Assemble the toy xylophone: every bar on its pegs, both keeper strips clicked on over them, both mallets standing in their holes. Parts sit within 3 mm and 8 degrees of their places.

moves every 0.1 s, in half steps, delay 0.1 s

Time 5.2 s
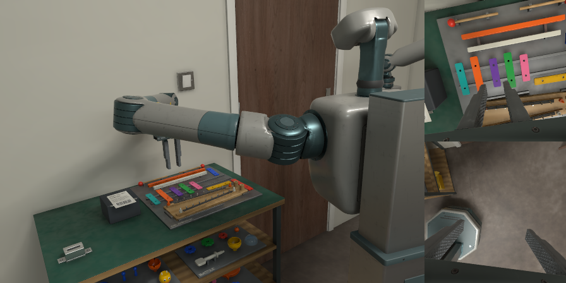C518 R673602585500600500597500526128e734504533 L452626562500600500586500551034e441550480

L449556467
L474546483
L493528495500498502500
hold
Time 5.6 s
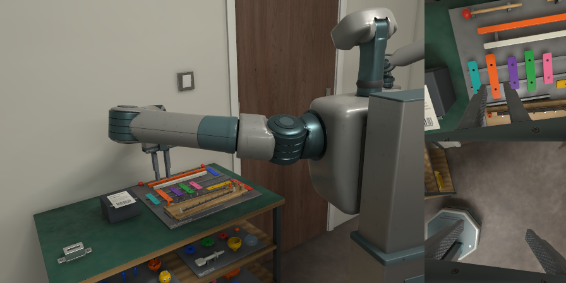C518 R673602585500600500597500526128e734504533 L443635557501600500585499553034e439555473

hold
hold
hold
hold
L502496498
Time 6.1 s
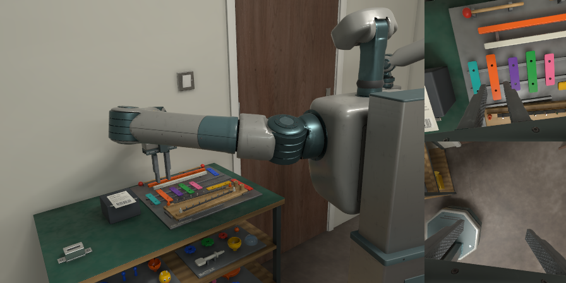C518 R673602585500600500597500526128e734504533 L443636557500600500584500554034e439555473

L504494497
hold
hold
hold
L500510498
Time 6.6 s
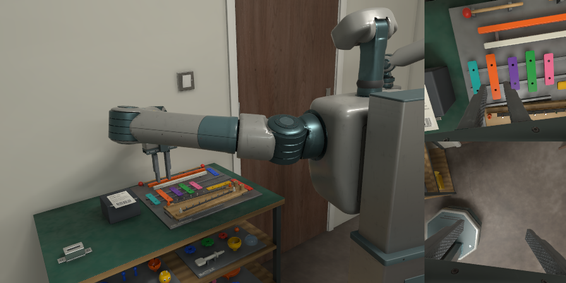C518 R673602585500600500597500526128e734504533 L444636557500600500584500554034e439555473

L498522498
L496546499
L494564499
L496572499e501520518
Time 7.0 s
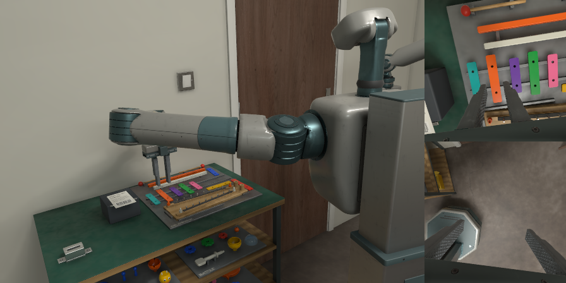C518 R673602585500600500597500526128e734504533 L443641557500600500584500554034e439557473

L498566498e502516520
L500544500
L502526498
L502510498
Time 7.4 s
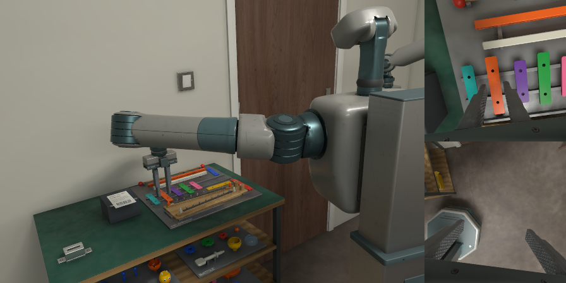C518 R673602585500600500597500526128e734504533 L442652557500600500584500554034e439560476

hold
hold
L500498498500500500466
hold
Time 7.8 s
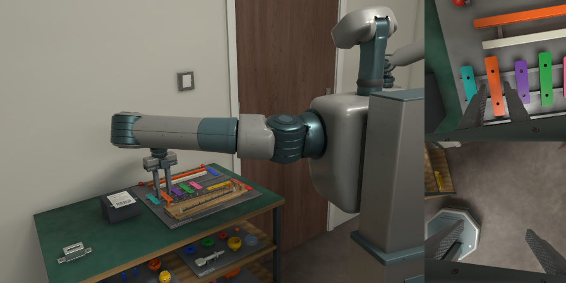C518 R673602585500600500597500526128e734504533 L442653557500600500584500554034e439560476

hold
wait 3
L502478500
L506458497
L521442482
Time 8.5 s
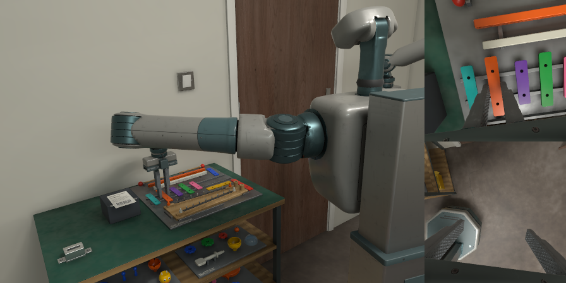C518 R673602585500600500597500526128e734504533 L442653557500600500584500554023e439560475

L541442461
L562458441
L574478429
L581492421
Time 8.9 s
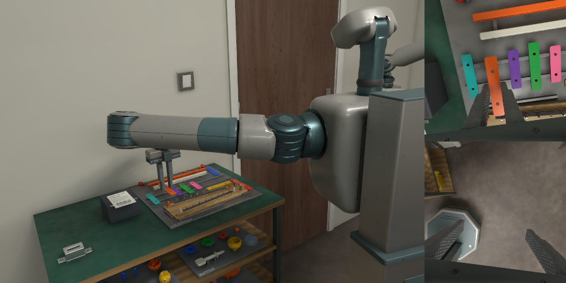C518 R673602585500600500597500526128e734504533 L448643552500600501584500554023e438558469

L583498423
L581500425
L574504431e499506464
L553510449
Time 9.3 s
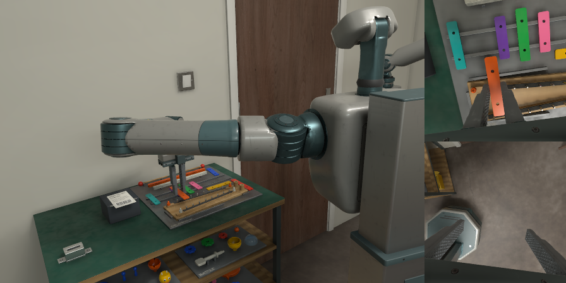C518 R673602585500600500597500526128e733504533 L463643539499600501584500554023e437561458

L534516467
hold
L507506495
L502500498500498500500
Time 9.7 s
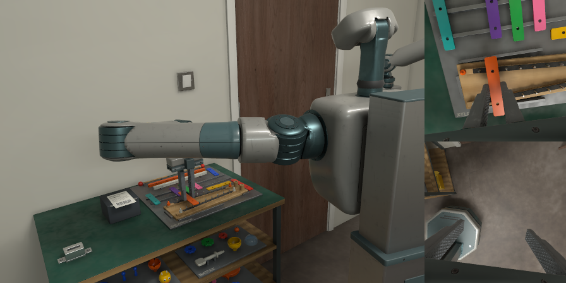C518 R673602585500600500597500526128e733504533 L470645532500600500584500554023e437561455

hold
hold
L500504498
L500510498
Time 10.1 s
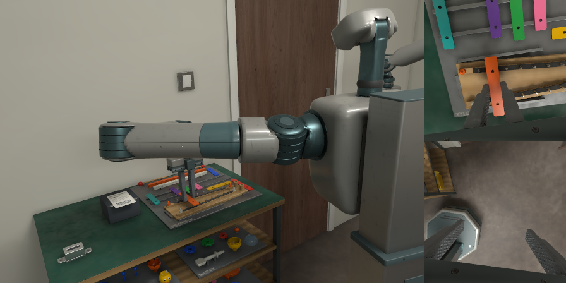C518 R673602585500600500597500526128e733504533 L470645532500600500584500554023e437562455

L500516498
L502518498
L502516500
L502512500
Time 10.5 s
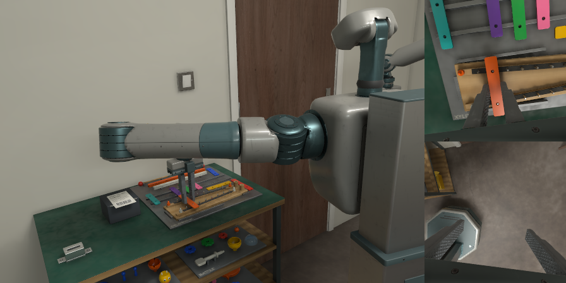C518 R673602585500600500597500526128e733504533 L470648532500600500584500554023e437562455

hold
hold
hold
L500498498500500500511
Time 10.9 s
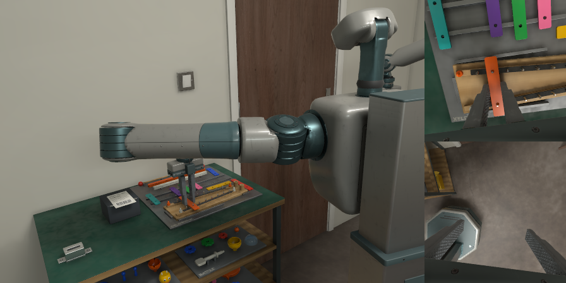C518 R673602585500600500597500526128e733504533 L470650532500600500584500554023e437562456

hold
hold
hold
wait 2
L504474499
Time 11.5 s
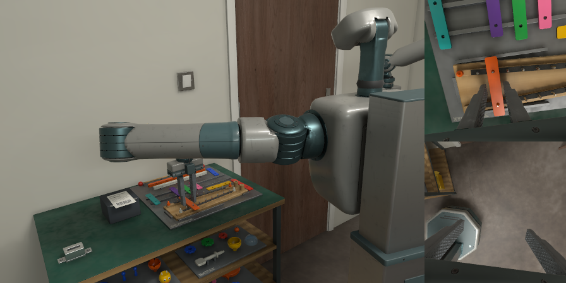C518 R673602585500600500597500526128e733504533 L470650532500600500584500554034e437562456

L509452504500500500497
L534454530
L562472559e508464592
L585494581e517458633
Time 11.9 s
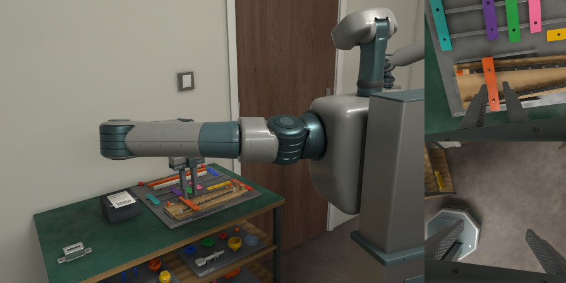C518 R673602584500600500597500526128e733504533 L473643535500600500584500555031e437561457

L593504590
L595508590
L594508588
L594508586
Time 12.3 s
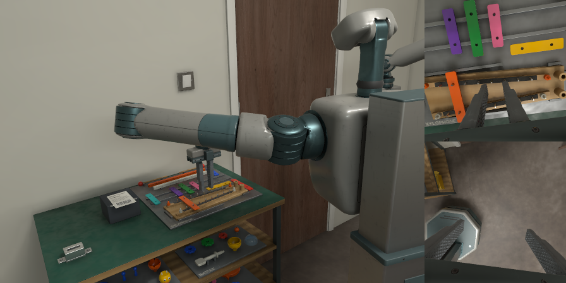C518 R673603585500600500597500526128e733505533 L489644551500600499584501555031e441555481

L594510588e556490630
L594510588e563492626
L592510588
L592510586
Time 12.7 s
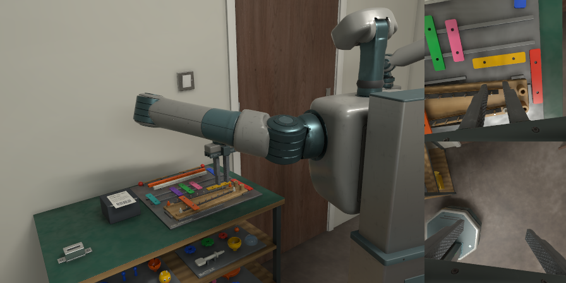C518 R673602585500600500597500526128e733504533 L505646567500600499584501555031e450552505

L585508581
L567506562
L547504542
L525502522
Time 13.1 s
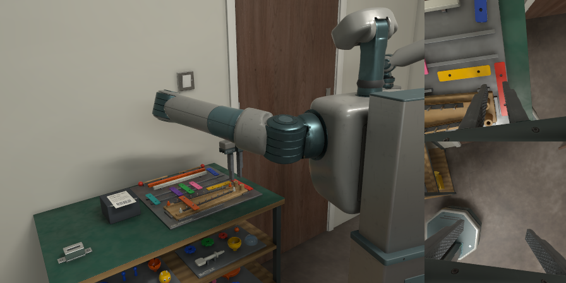C518 R673603585500600500597500526128e734504533 L519648581500600499584501554031e461553523

hold
hold
L500498498
hold
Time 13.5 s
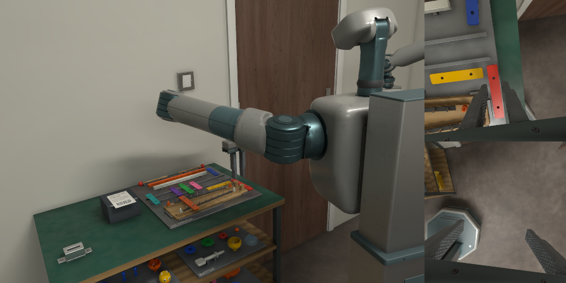C518 R673602585500600500597500526128e734504533 L521648583500600500584500554031e464554526

hold
hold
L497498496
hold
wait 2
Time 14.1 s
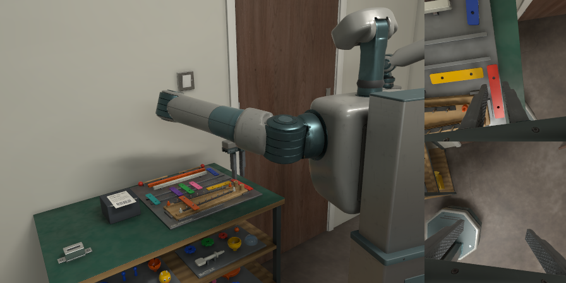C518 R673603585500600500597500526128e734504533 L521648583500600500584500554031e464554526

hold
L499516496
L501530494e503512506
L501538494
L501530496
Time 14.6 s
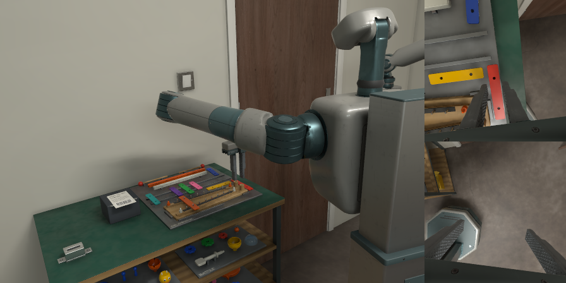C518 R673603585500600500597500526128e734504533 L521651582500600500584500555031e464555526

L501518496
hold
hold
L500498498502500500469
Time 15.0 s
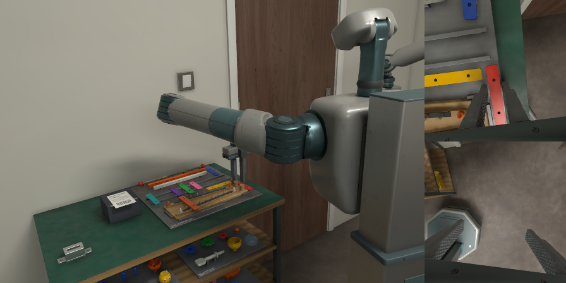C518 R673603585500600500597500526128e734505532 L522655582500600500584500554031e464557527

hold
hold
hold
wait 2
L498472498
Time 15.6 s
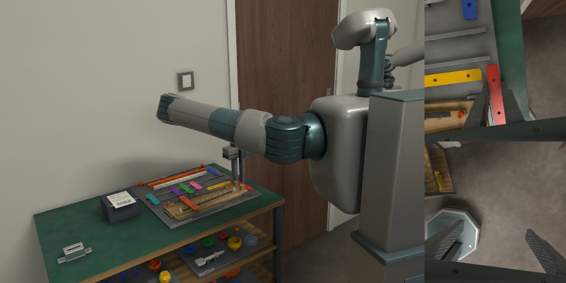C518 R673603585500600500597500526128e734505532 L522655582500600500584500554023e464557526

L495446495
L481424483
L463422466
L435444445e455470433
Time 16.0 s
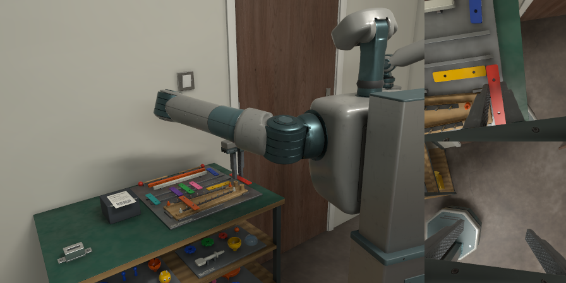C518 R673603585500600500597500526128e734505532 L520646581500600501584499554023e462553524

L413474427498500500500
L401494417
L398502416
L398502416
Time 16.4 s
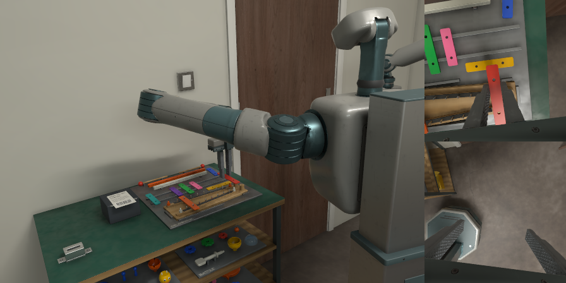C518 R673603585500600500597500526128e734504533 L505641568500600501584499554023e452550509

L398502414e446516380
L398502414e454516378
L400502413e462520379
L398502416e468526376
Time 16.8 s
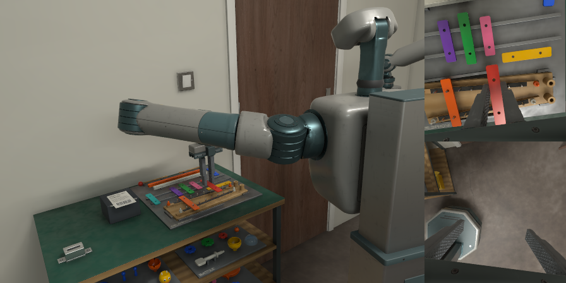C518 R673602585500600500597500526128e734504533 L487642553500600501584499554023e442553486

L398502416e477528380
L401504419
L410506422
L432512442
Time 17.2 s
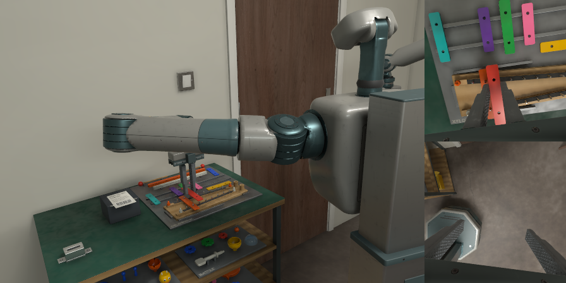C518 R673602585500600500597500526128e734504533 L469643538501600501584499554023e437558463

L456516462
L480514481
hold
L500500498
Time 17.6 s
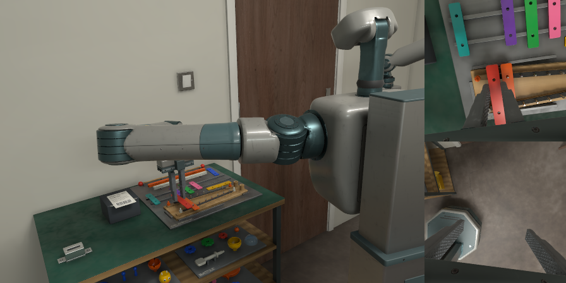C518 R673602585500600500597500526128e733504533 L461645532500600500584500554023e437562452

hold
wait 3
L504498499
hold
hold
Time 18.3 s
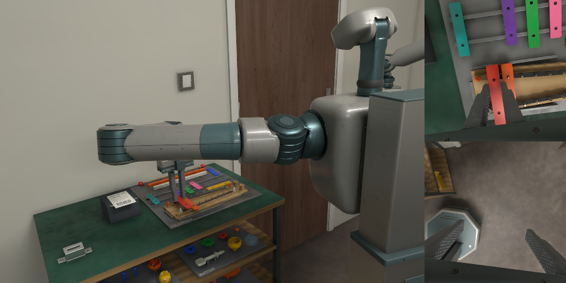C518 R673602585500600500597500526128e733504533 L461645532500600500584500554023e437563451

L502498500
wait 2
L500504498
L502512498
L502516498
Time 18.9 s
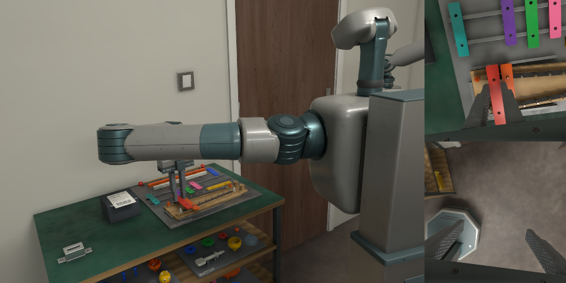C518 R673602585500600500597500526128e733504533 L461646532500600500584500554023e437563452

L502516500
hold
hold
hold
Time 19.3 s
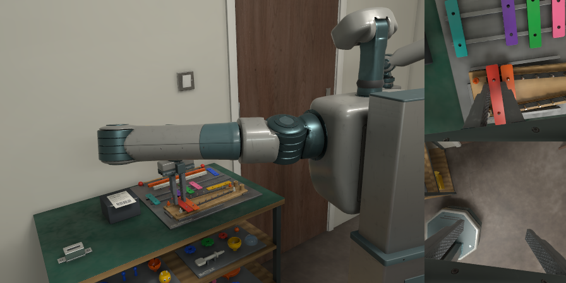C518 R673602585500600500597500526128e733504533 L461649532500600500584500554023e437563453

hold
L500498498500500500510
L500498498500500500507
hold
hold
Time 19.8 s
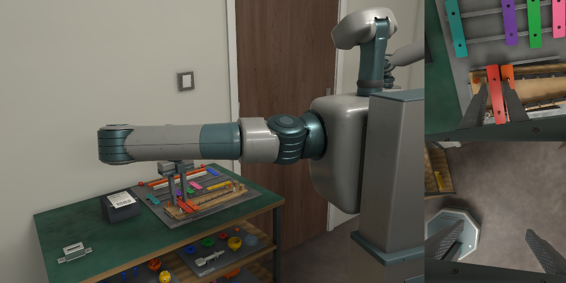C518 R673602585500600500597500526128e733504533 L461649532500600500584500554030e437563452

hold
hold
L502472500
L502450510500500500504
L505454548
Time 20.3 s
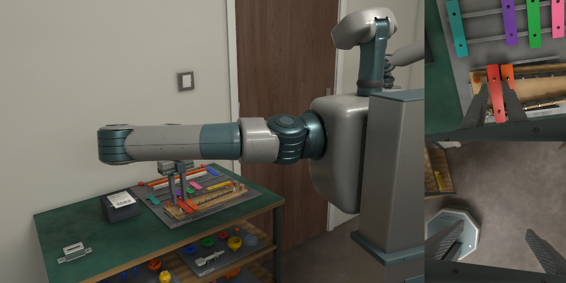C518 R673602585500600500597500526128e733504533 L461647532500600500584500554030e437563452

L509478590e507464602
L511502620
L511512632
L512514628
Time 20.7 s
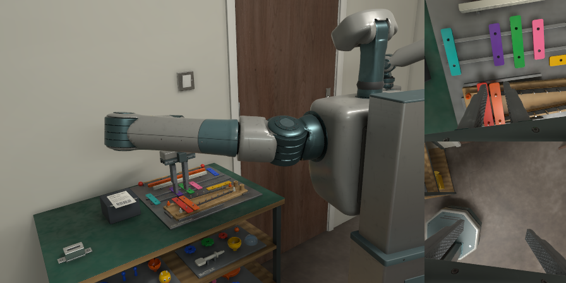C518 R673603585500600500597500526128e733505533 L462643548500600500584500554034e438558466

L512514618
L510512594
L507508568
L503504536
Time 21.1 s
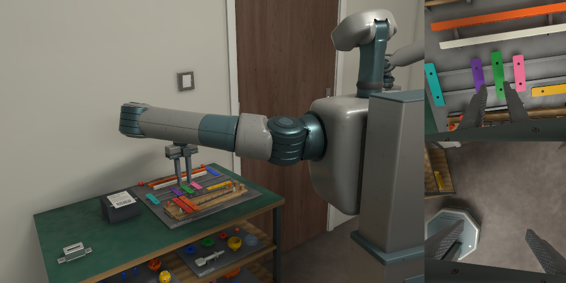C518 R673602585500600500597500526128e733505532 L464646568500600499584500554034e442556487

hold
hold
hold
hold
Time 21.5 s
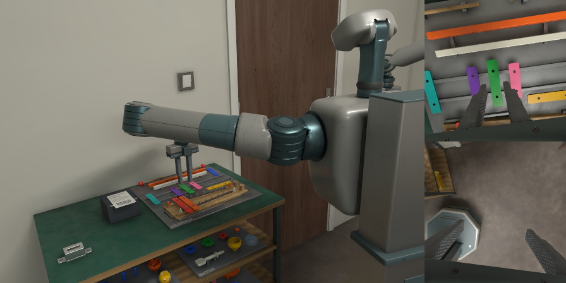C518 R673602585500600500597500526128e734505532 L464646571500600500584500554034e444556492

hold
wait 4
L500516498500502500500
L499532496
L501538496
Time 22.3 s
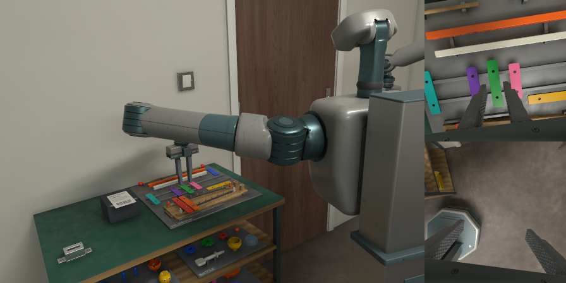C518 R673602585500600500597500526128e734505532 L464648571500600500584500554034e444556492

L502530498
hold
L500506498
hold
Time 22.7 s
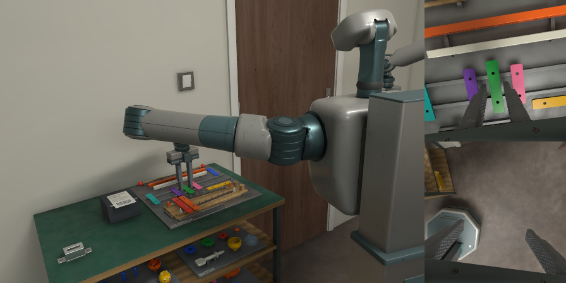C518 R673602585500600500597500526128e734505532 L464653571500600500584500554034e444559493

L500498498500500500466
hold
hold
hold
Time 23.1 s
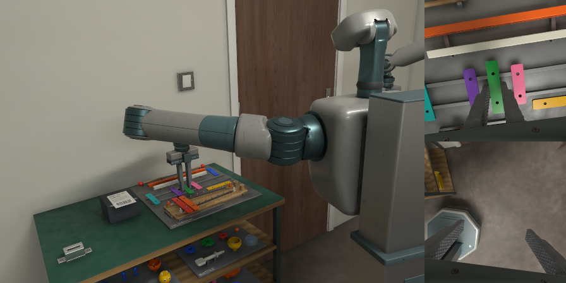C518 R673602585500600500597500526128e734505532 L464653571500600500584500554023e444559493

hold
hold
L502472498
L505448493
L521438463
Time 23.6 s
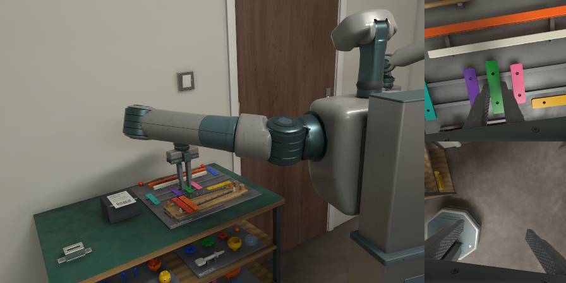C518 R673602585500600500597500526128e734505532 L464651571500600500584500554023e443559492

L539448429e483482444
L556468400e481488430
L562486388e480498426
L565498384e482508428
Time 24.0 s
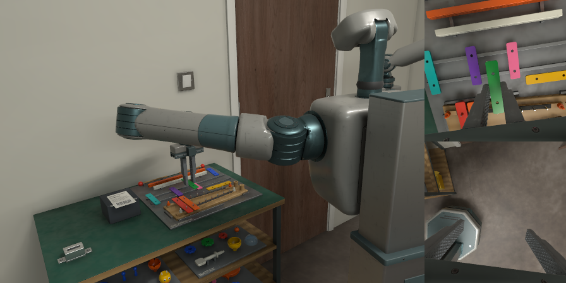C518 R673602585500600500597500526128e734505532 L471643559499600501584500554023e441555483

L561502393e486512438
L547512418e489514453
L532518445e496510478
L517516470
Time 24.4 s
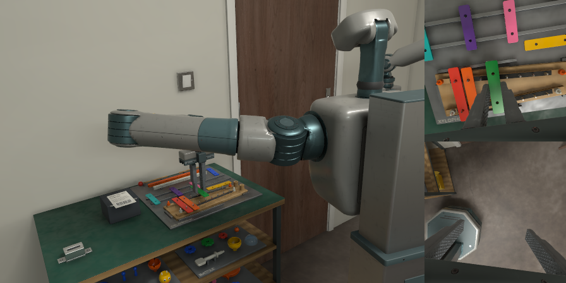C518 R673602585500600500597500526128e734505532 L481644542500600501584500554023e438557471

hold
hold
hold
L500504498502498500500
L500510500
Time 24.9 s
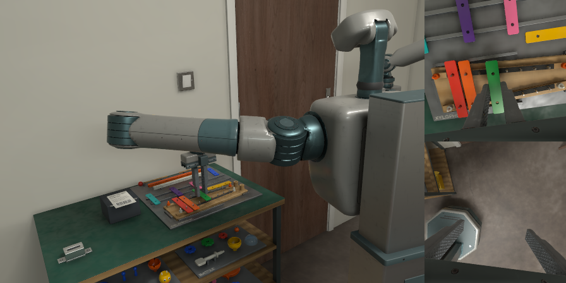C518 R673602585500600500597500526128e733505532 L482646540500600500584500554023e438558470

L500516500
L500516500
L502514498
L502510498
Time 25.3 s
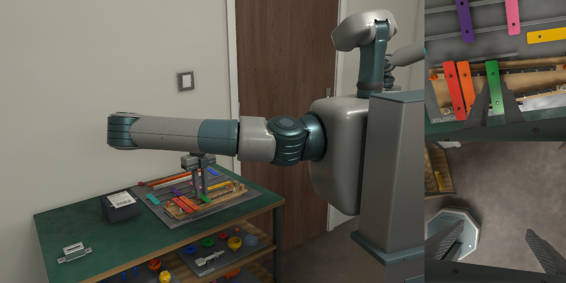C518 R673602585500600500597500526128e733505532 L482648540500600500584499554023e438559470

L502506498
hold
hold
hold
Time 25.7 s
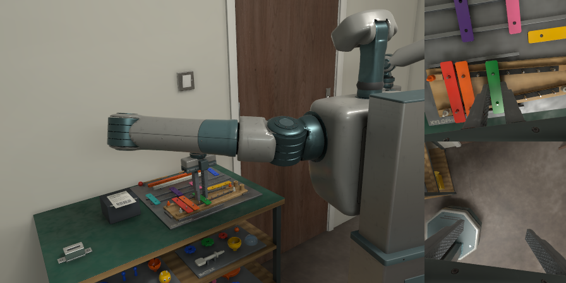C518 R673602585500600500597500526128e733505532 L482650540500600500584499554023e438560470

L502498498500500500511
hold
hold
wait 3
L498472498
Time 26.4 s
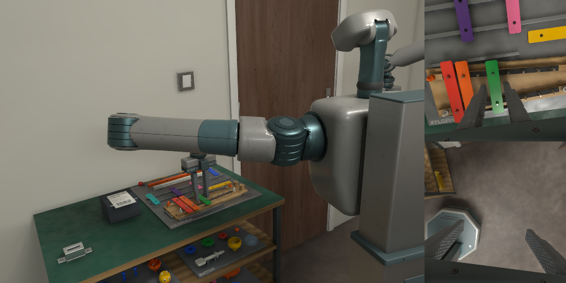C518 R673602585500600500597500526128e733505532 L482650540500600500584500554034e438560470

L488450502
L453452509
L412474519
L383496525
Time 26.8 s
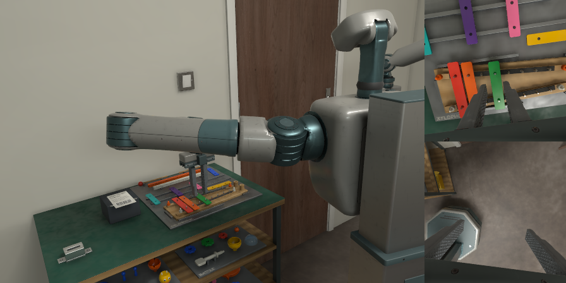C518 R673602585500600500597500526128e733505532 L479644540500600501584499554034e438558468

L371506527e497506484
L369510527e499502496
L371510527e501496504
L375512526
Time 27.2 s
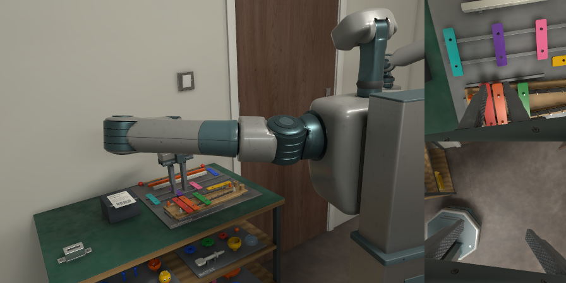C518 R673602585500600500597500526128e733504533 L458644545501600500584499554034e437560464

L381508525501502504500
L404506520
L432504515
L463502507
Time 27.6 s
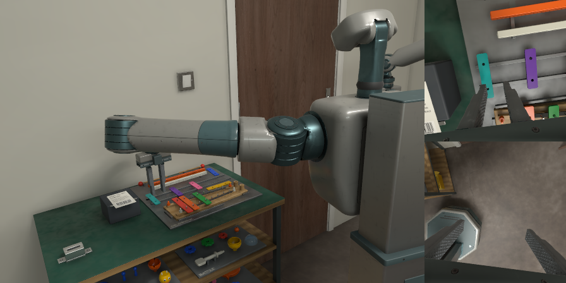C518 R673602585500600500597500526128e734505532 L436646549501600500584499554034e437560466

hold
hold
hold
hold
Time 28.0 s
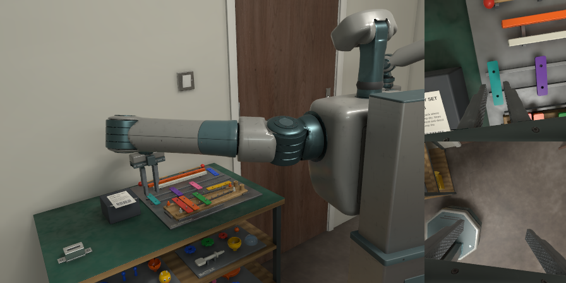C518 R673602585500600500597500526128e734505532 L432646550500600500584500554034e438560467

hold
L502514500
L502530500
L502536500
